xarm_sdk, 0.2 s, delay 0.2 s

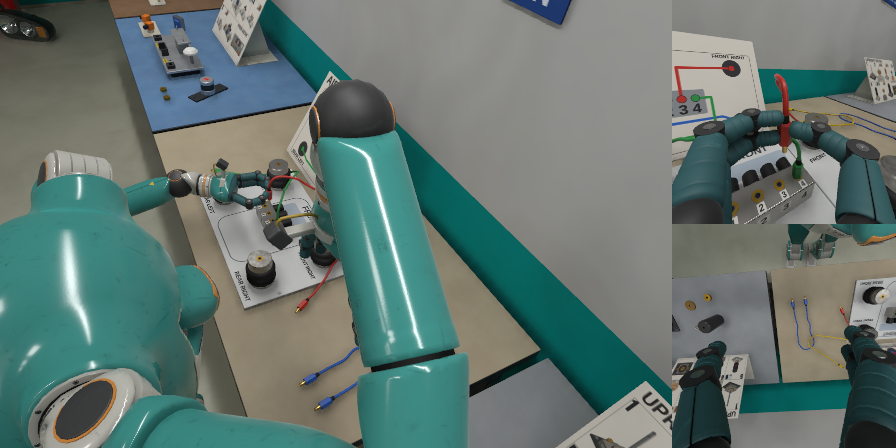R 323 -183 1230, 0 0 -100, 0 100 0, 126, tips 0 -75 146, 12 74 147, -12 74 147. L 402 353 935, 88 -47 0, -47 -88 1, 6, tips 0 13 130, 12 -8 131, -12 -11 131. Base. Camera 162 -477 1668, 33 63 -70, 91 -41 6
right.set_servo_cartesian([323.1, -183.2, 1230.3, -180.0, 0.0, -180.0])
right.set_gripper_position(850)
right.move_thumb(0.0, -74.9, 145.6)
right.move_index(11.5, 73.6, 146.7)
right.move_middle(-11.5, 73.6, 146.7)
left.set_servo_cartesian([402.2, 353.4, 934.8, 113.9, -89.6, 38.0])
left.set_gripper_position(38)
left.move_thumb(0.0, 13.3, 129.8)
left.move_index(11.5, -8.2, 131.1)
left.move_middle(-11.5, -10.8, 131.2)
base.move(0.0, 0.0, 0.0)

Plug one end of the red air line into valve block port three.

right.set_servo_cartesian([324.0, -183.2, 1230.9, -179.9, 0.0, -180.0])
left.set_servo_cartesian([409.0, 349.3, 881.5, 265.7, -87.4, -114.5])
left.set_gripper_position(0)
left.move_thumb(0.0, -3.5, 118.5)
left.move_index(11.5, 5.1, 122.2)
left.move_middle(-11.5, 4.6, 122.5)
base.move(0.1, 0.0, 0.0)
